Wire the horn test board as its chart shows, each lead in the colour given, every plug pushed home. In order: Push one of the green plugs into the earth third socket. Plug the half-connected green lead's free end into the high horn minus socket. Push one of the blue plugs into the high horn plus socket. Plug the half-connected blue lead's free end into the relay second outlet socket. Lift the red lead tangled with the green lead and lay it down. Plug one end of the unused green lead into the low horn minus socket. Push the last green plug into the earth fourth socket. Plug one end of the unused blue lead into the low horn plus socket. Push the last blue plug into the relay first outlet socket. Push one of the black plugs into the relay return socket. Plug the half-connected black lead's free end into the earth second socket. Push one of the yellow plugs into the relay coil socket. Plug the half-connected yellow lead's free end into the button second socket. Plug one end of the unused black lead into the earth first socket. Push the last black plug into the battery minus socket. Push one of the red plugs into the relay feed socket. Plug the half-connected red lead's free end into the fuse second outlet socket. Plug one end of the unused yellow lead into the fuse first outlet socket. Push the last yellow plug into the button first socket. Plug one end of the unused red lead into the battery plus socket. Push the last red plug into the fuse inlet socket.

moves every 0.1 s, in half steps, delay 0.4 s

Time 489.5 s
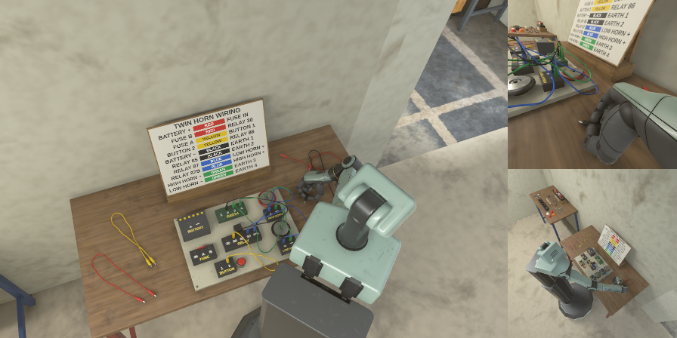C556 R572895475476588460415500553000t523541628i525566630m508552588r487548579e586833406

R497500499m500500496r500500497
Rm500500496r500501497
R500496500t500506498i501495498m500500496r500501497
R500490500
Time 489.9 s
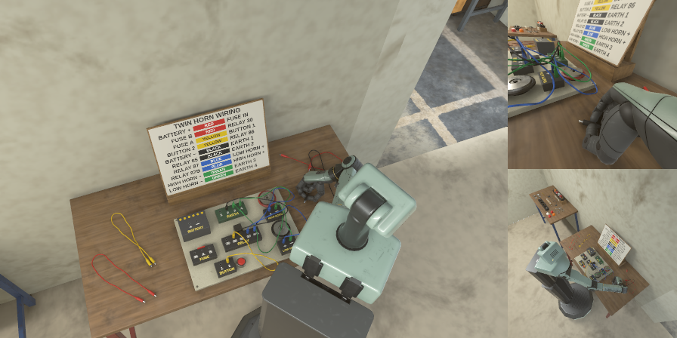C556 R572895475476588460415500553000t523542628i525566630m508552583r487549574e586833406

R500482500t500505498m500501497r500501497
R500476500t500503499i500497499
R500472500t500502499m500501500r500501500
R500470500m500500503r500500502
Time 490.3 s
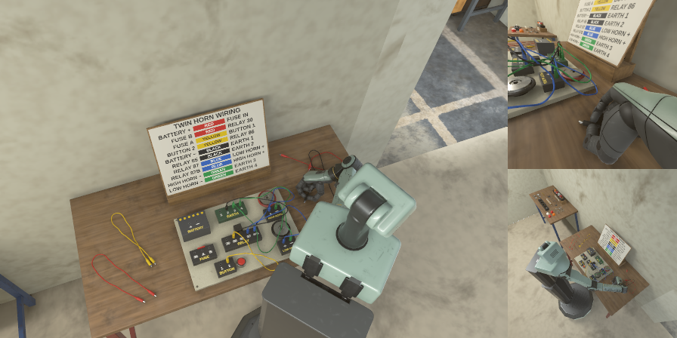C556 R572894475476588460415500553000t523542628i525566630m508552578r487549570e586833406

R500472500
R500480500r500500502
R500488500
hold
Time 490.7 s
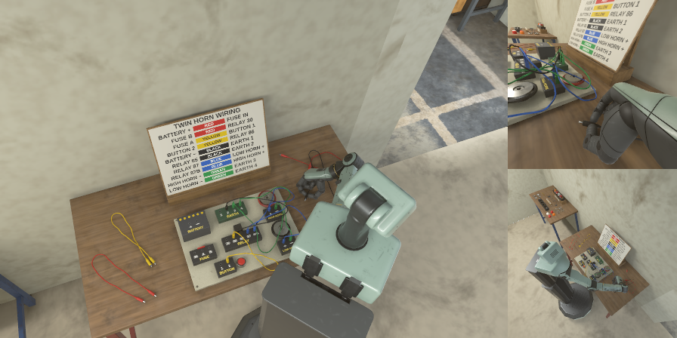C556 R572888475476588460415500553000t523542629i525566631m508553578r487551569e586834405

hold
hold
hold
R502492504497504506500t501504498
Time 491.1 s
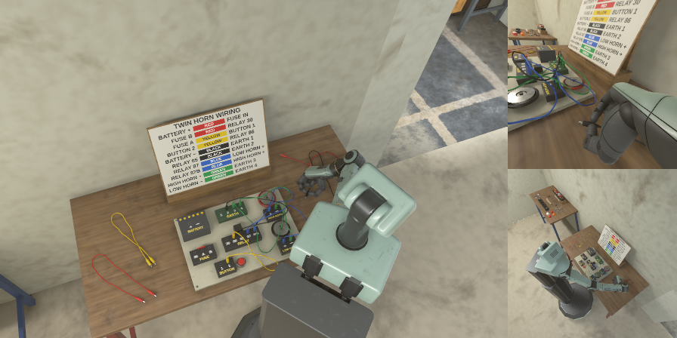C556 R572885475476588460415500553000t523542629i525566631m508553579r487551571e586834405

R505482506492508511500t501505498i501496498m500500499r500500498
R509468513487512518500m500501498
R510456520480518526500r500501497
R513442525475522533500m500501498
R514436527475524538500
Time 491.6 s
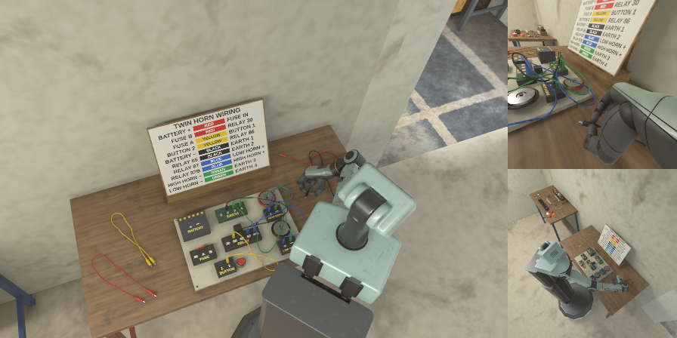C556 R572884475472587459416499554000t523542628i525566631m508553579r487551571e587833406

R515432528475524542500
R514432527477522543500t501505498i501495498
R514432527480522544500t501506497i501494497
R514432527483520545500t501507497i501493497
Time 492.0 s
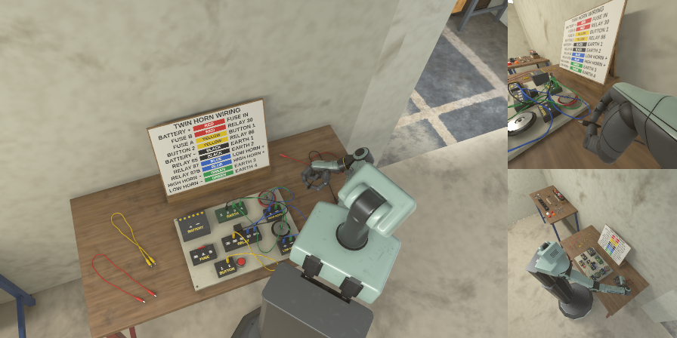C556 R574873480449571452426492566000t523542628i525566631m508554577r487551568e595826413

R513430525485516544500t501508496i501493496m500500499
R510426524484514540500t500509496i501492496
R511422521484510535500i501493496r500500499
R510416520486504530500t501509496i502492496
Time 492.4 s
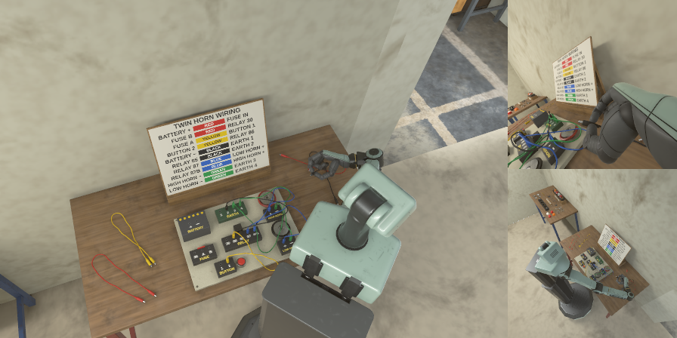C556 R576856486422541453442482580000t523542628i525566631m508554576r487551568e602819418

R509412518485500528500t501510495i502491495
R509410518484500526500
R511410517483500524500
R510410515484500526500
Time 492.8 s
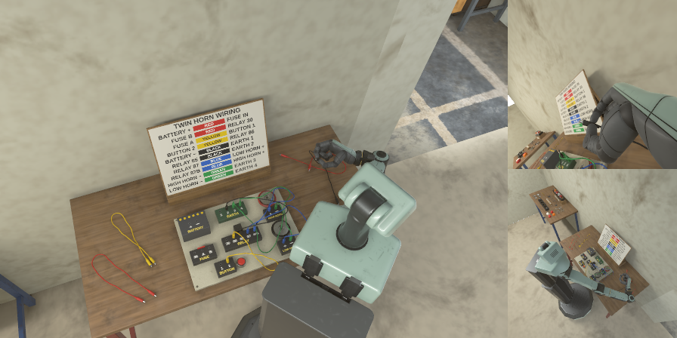C556 R578838491410512457455477587000t523542629i525565631m508554576r487551567e604816419

R508410516484500526500
R507410517486498525500
R507410517486500525500
R508410516486500525500
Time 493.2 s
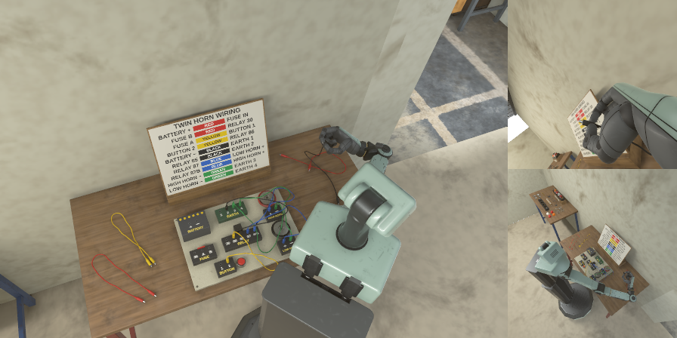C556 R580817495410490457459480589000t523543629i525566631m508554576r487551567e603816420

R507410514487500523500
R506412511488502520500
R504416507491504514500
R502420504493506508500
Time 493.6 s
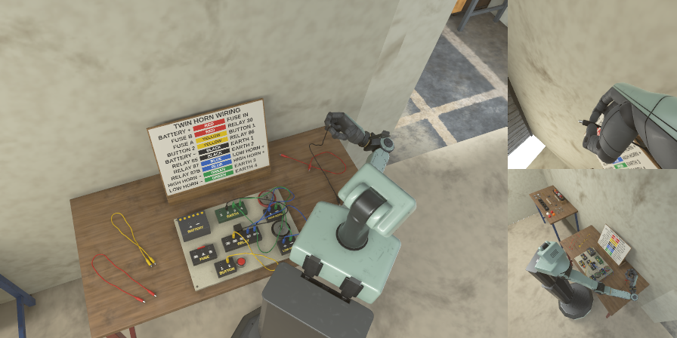C556 R582797499414469459463482591000t523543629i525566631m508554576r487551567e602817419

R500422500495506503500t501508496i501492495
R498424496497506499500t501509496i501491495
R498422496498506496500i501492496
R498424496498506496500t501508496i502493496
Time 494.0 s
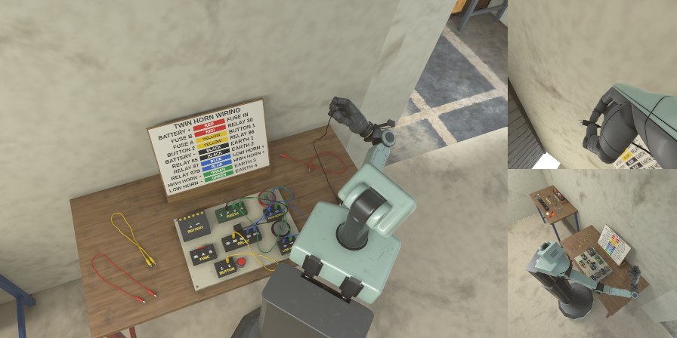C556 R584777501418456463466485593000t523543629i525566631m508554576r487551567e600819418

R498426496498506496500t500504498i501496498
R495428496498506496500
R490430498497506495500
R486434498499506494500
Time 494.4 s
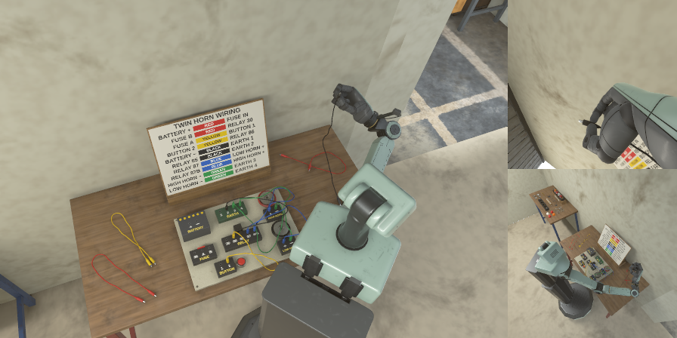C556 R584760501416456467470487594000t523543629i525566631m508554576r487551567e602818419

R480440501502506490500
R475446504503506489500
R472448503503506489500
R472450503501506488500
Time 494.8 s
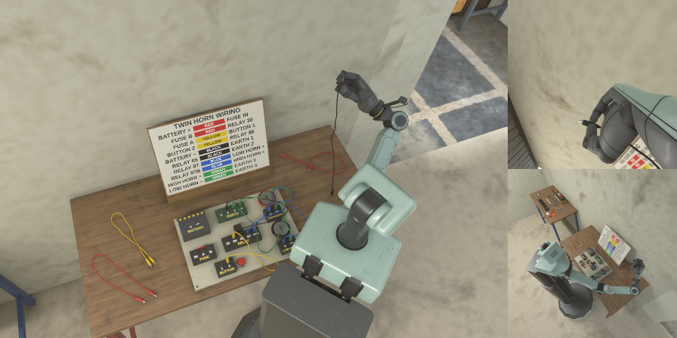C556 R582744501413460472473490596000t523542629i525566631m508554576r487551567e603815421

R476454501501506488500
R480460501502504490500
R488472502
R492482502501502497500
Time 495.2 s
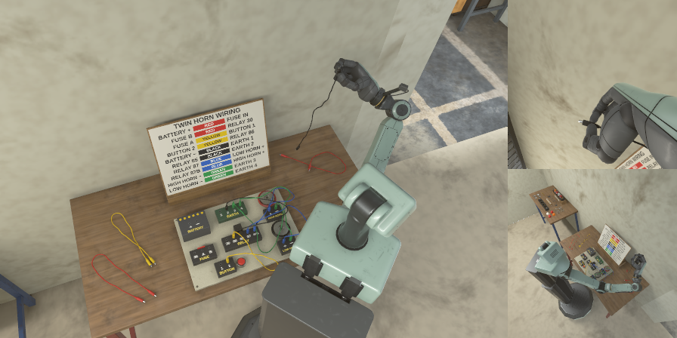C556 R576732501409468475477490597000t523542629i525566631m508554576r487551567e604809426

hold
R497498499
hold
hold
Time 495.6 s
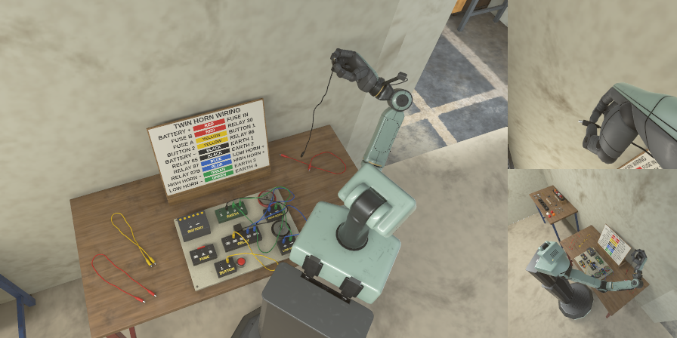C556 R573725502407473477478490597000t523542629i525566631m508554576r487551567e604805429

hold
hold
hold
hold
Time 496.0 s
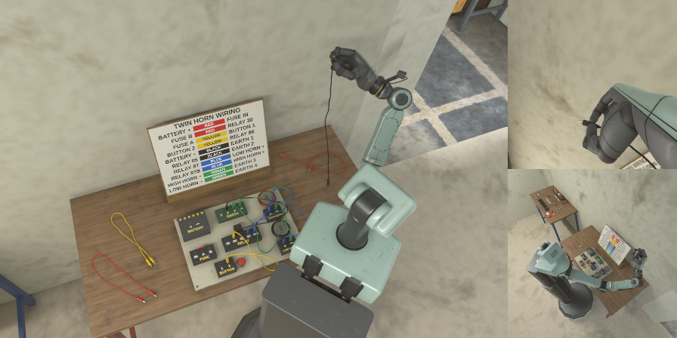C556 R572725502406474477479490597000t523542629i525566631m508554576r487551567e604805429

hold
hold
hold
hold
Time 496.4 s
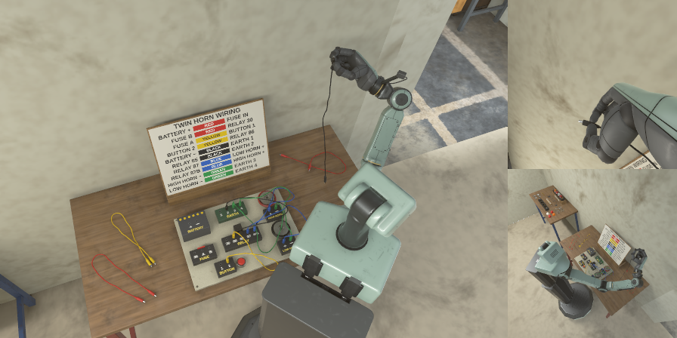C556 R572725502406474477479490597000t523542629i525566631m508554576r487551567e604805429

hold
hold
hold
hold
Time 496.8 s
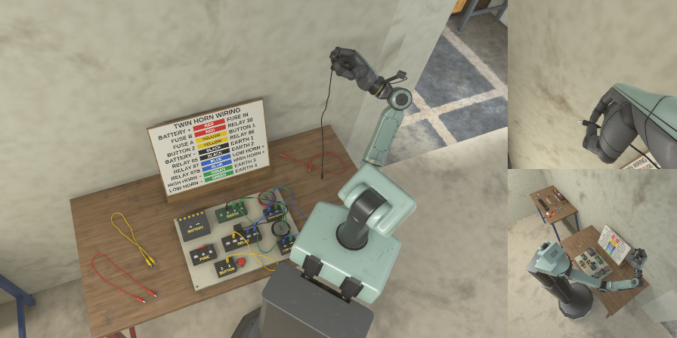C556 R572725502406474477479490597000t523542629i525566631m508554576r487551567e604805429

hold
hold
hold
hold
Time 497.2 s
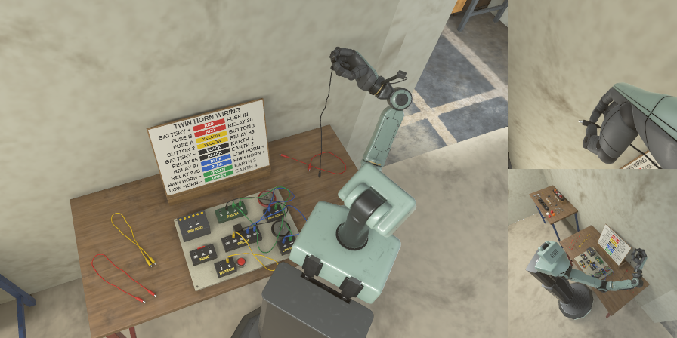C556 R572725502406474477479490597000t523542629i525566631m508554576r487551567e604805429

hold
hold
hold
hold
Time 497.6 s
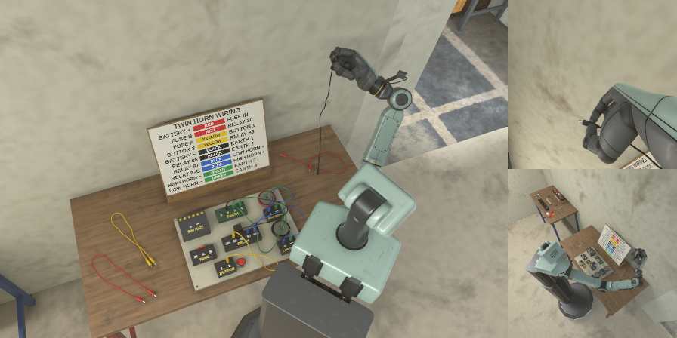C556 R572725502406474477479490597000t523542629i525566631m508554576r487551567e604805429

hold
hold
hold
hold
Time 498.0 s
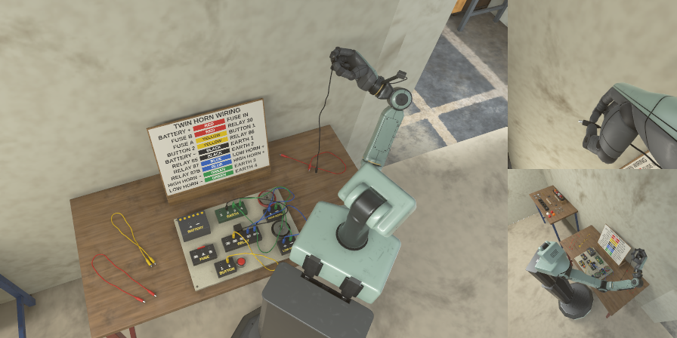C556 R572725502406474477479490597000t523542629i525566631m508554576r487551567e604805429

hold
hold
hold
hold
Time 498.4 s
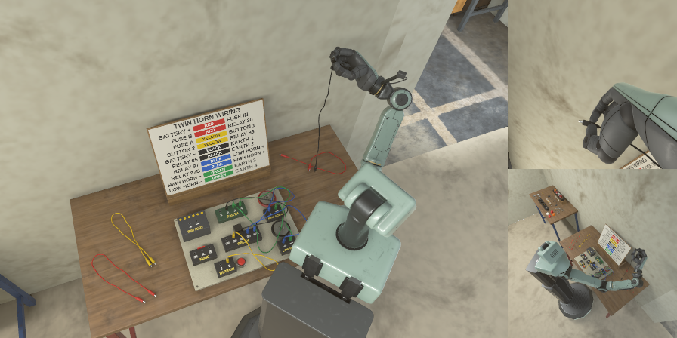C556 R572725502406474477479490597000t523542629i525566631m508554576r487551567e604805429

hold
hold
hold
hold
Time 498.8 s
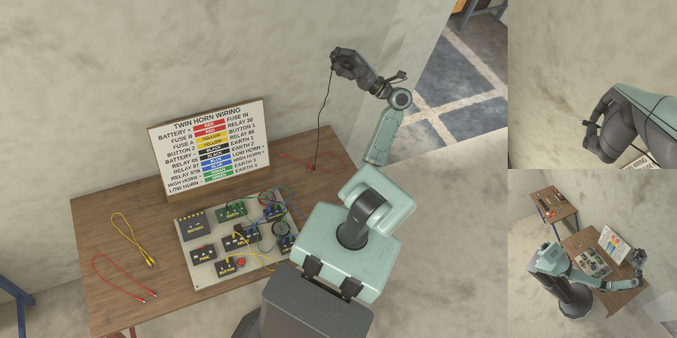C556 R572725502406474477479490597000t523542629i525566631m508554576r487551567e604805429

hold
hold
hold
hold
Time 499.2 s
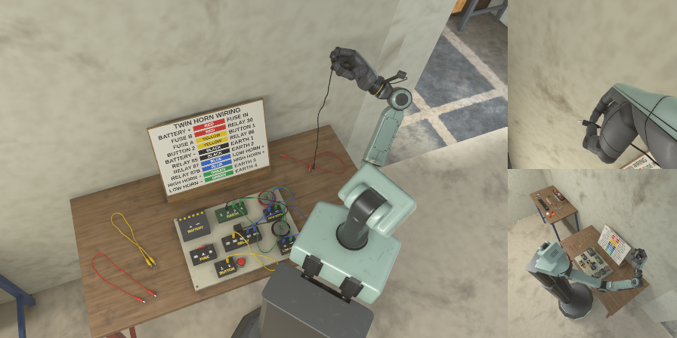C556 R572725502406474477479490597000t523542629i525566631m508554576r487551567e604805429

hold
hold
hold
hold
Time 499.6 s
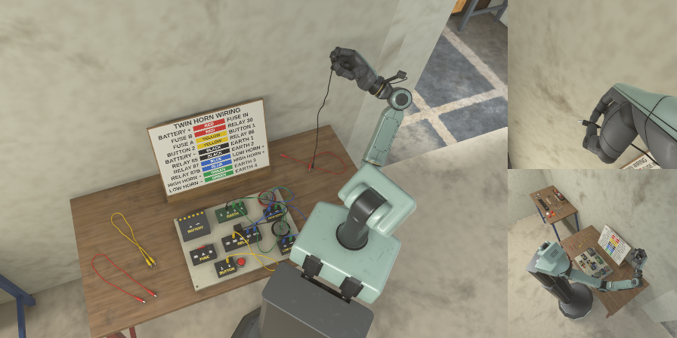C556 R572725502406474477479490597000t523542629i525566631m508554576r487551567e604805429

hold
hold
hold
hold
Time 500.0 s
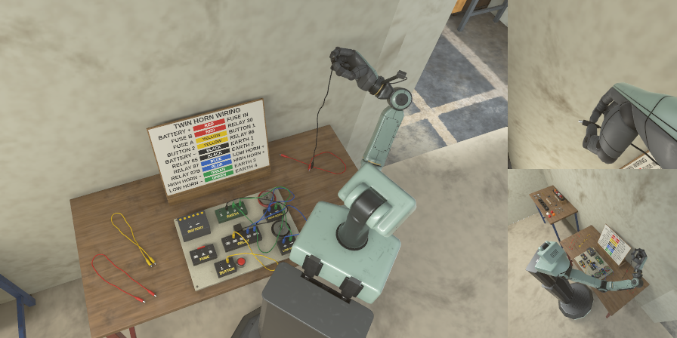C556 R572725502406474477479490597000t523542629i525566631m508554576r487551567e604805429

hold
hold
hold
hold
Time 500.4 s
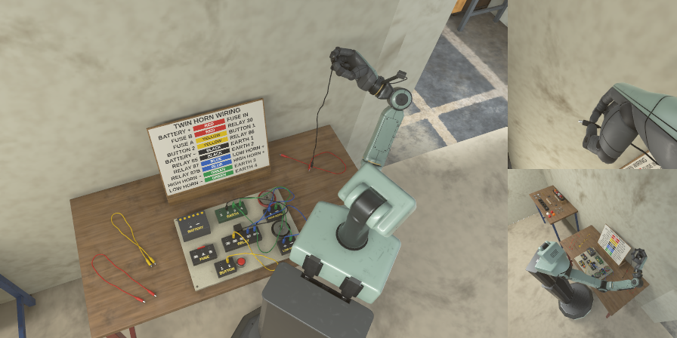C556 R572725502406474477479490597000t523542629i525566631m508554576r487551567e604805429

hold
hold
hold
hold
